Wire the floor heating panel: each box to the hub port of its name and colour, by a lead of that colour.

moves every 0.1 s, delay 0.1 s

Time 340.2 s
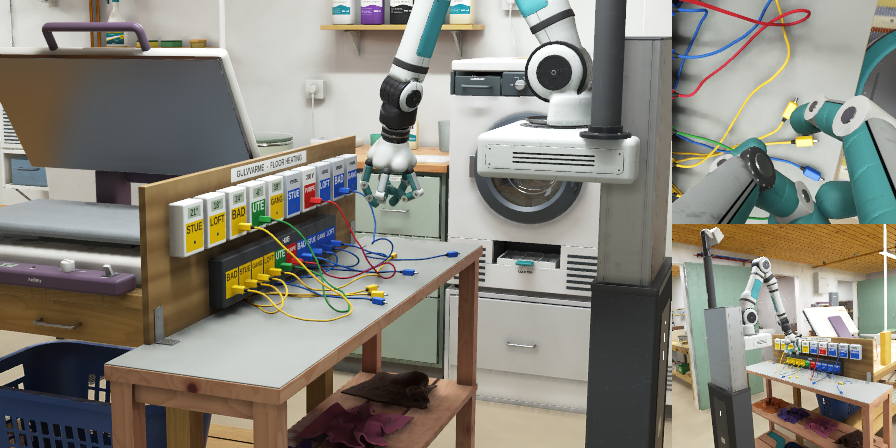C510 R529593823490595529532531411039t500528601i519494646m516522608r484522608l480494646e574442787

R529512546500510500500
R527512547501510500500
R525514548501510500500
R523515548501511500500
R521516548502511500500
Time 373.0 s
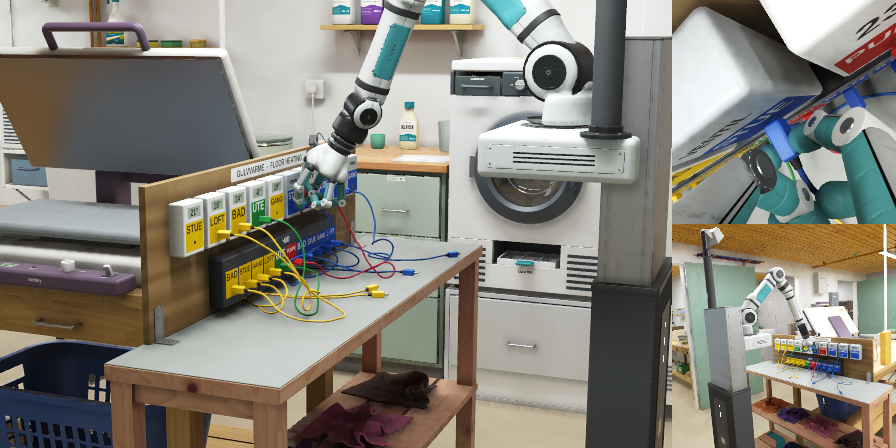C510 R481597838447584512576553463039t500528600i513502642m516522608r484522608l488502641e558457805

hold
hold
hold
Ri507496500l493497500
Rl493496500
Ri507495500l493495500
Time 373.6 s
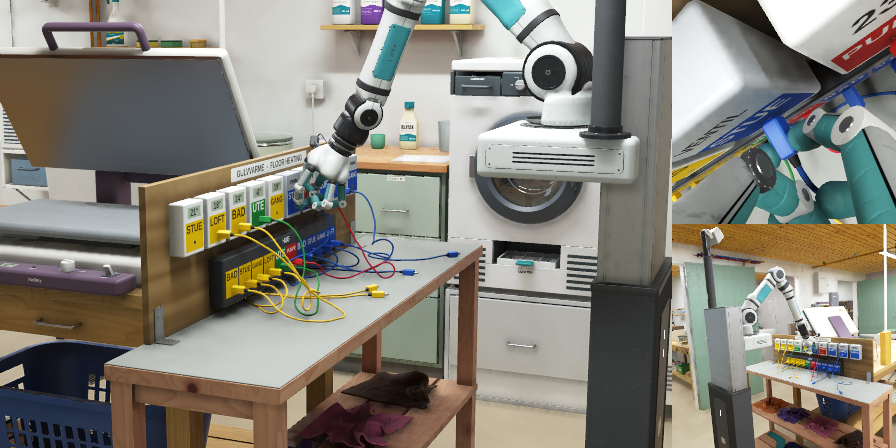C510 R482598837447584512576553463039t500528601i513501642m516522608r484522608l487501642e558457805

Ri508496500l492495500
R502501500i504497503l495497503
Ri500498503l500499503
Ri496500502l504500502
Ri497500502l503500502
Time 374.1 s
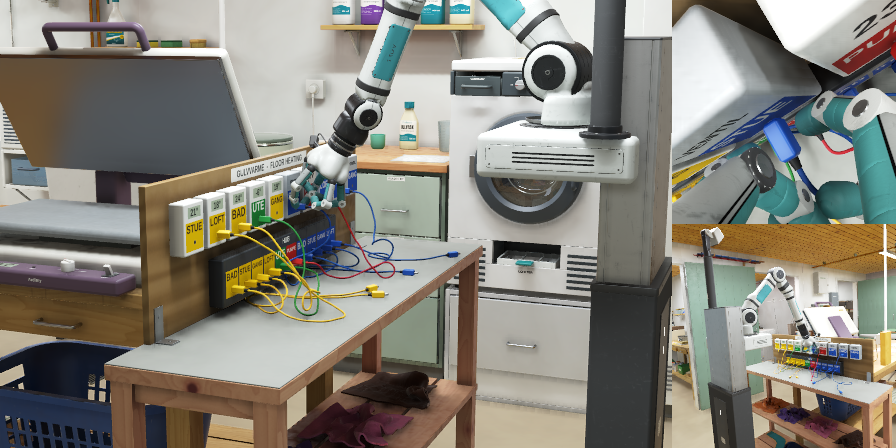C510 R482598838447584512576554463039t500528600i522494644m516522608r484522608l478494644e558457805

Rl501499502
hold
hold
R508496497500498500500
R513491495500496500500
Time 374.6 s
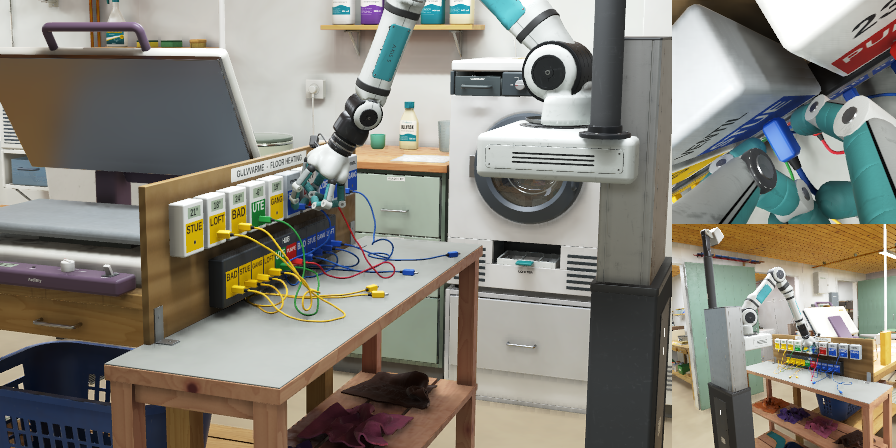C510 R482598838447584512576554463039t500528601i519494646m516522608r484522608l480494646e558457805

R515490495500491500500
R514492496501485500500
R515494497501482499500
R515494497500481499500
R515495496500481499500
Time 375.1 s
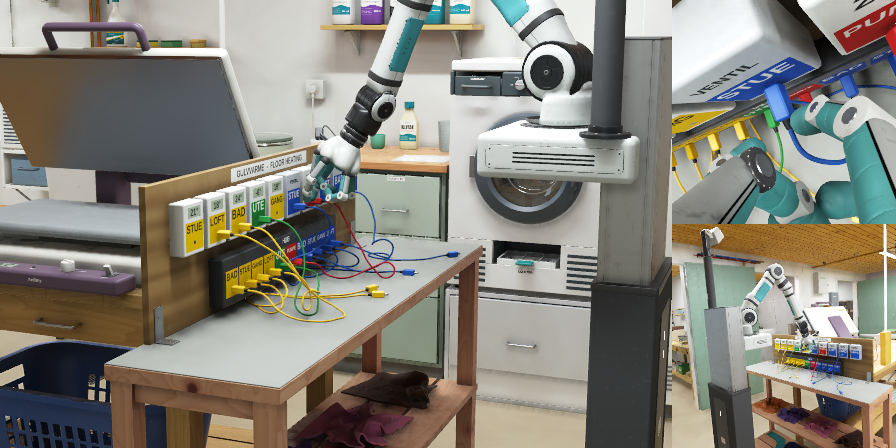C510 R488593835446584502582554479039t500528600i519494646m516522608r484522608l480494646e564453805

R515496495500481499500
R515496495500481499500
R514496495500481499500
R513497495501480499500
R513497495501480500500
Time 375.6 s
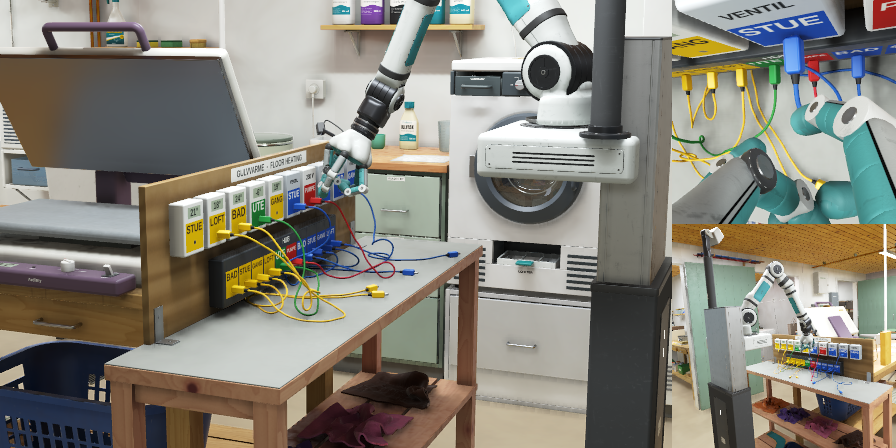C510 R496590832450585484585552509039t500528600i519494646m516522608r484522608l480494646e569451808

R514498495501481500500
R514499495500481499500
R512499494500481499500
R511500494501481500500
R511500493501481500500
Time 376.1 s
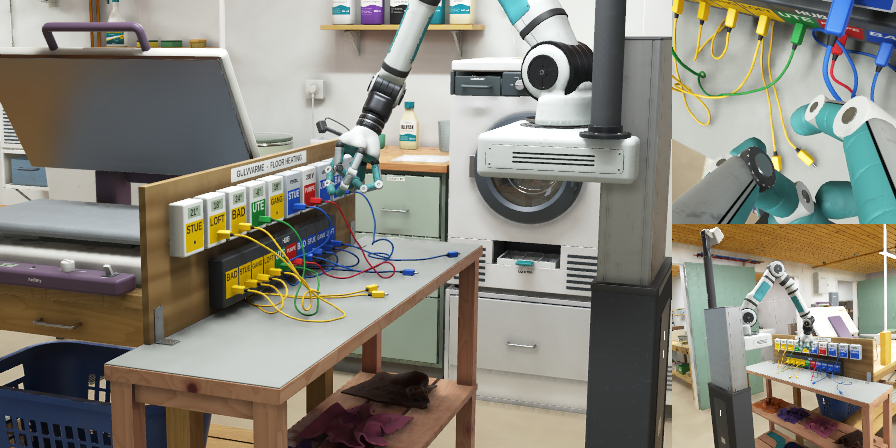C510 R502588829459586469577551539039t500528600i519494646m516522608r484522608l480494646e570451810

R512501493501481500500
R511502493501481500500
R510502493501481500500
R510503492501481499500
R510504492501482499500
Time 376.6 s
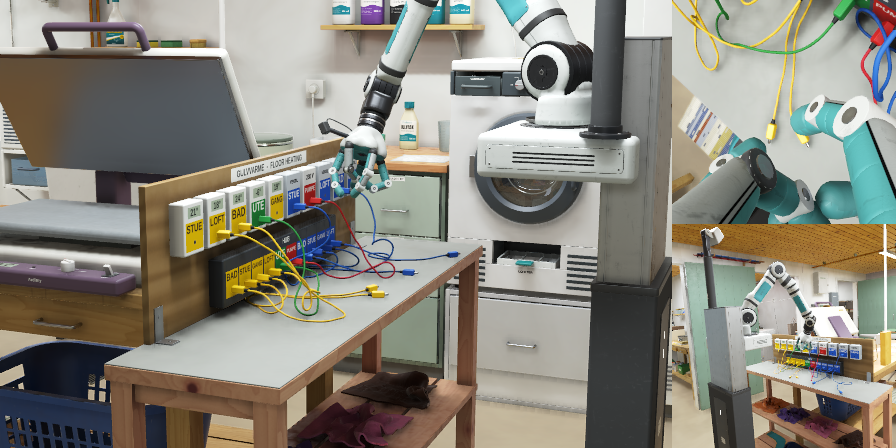C510 R508589825472587458558550565039t500528600i519494646m516522608r484522608l480494646e569452811

R509504492501482500500
R508504492500481500500
R508505492500481500500
R507506491501481500500
R507506491501481501500
